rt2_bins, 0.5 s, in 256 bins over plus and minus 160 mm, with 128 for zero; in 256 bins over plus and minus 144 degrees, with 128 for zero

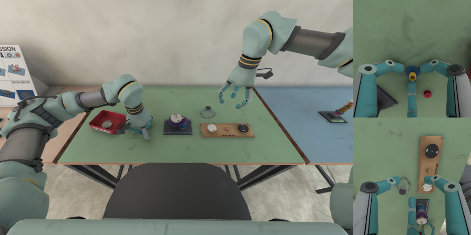R 493 -230 130, 0 0 -100, -87 49 0, 58, tips 0 -37 146, 32 18 147, -32 19 147. L 415 154 0, 0 0 -100, 0 100 0, 37, tips 0 27 133, 23 -13 133, -23 -13 133. Base. Head 0 48. Camera 105 0 455, 66 1 -75, 1 -100 0

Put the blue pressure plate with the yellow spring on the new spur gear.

0 128 128 128 128 128 128 151 128 128 128 128 128 128 128 128 128 128 128 128 128 128 128 206 128 125 128 125 130 128 131 130 128 128 128 128 128 128
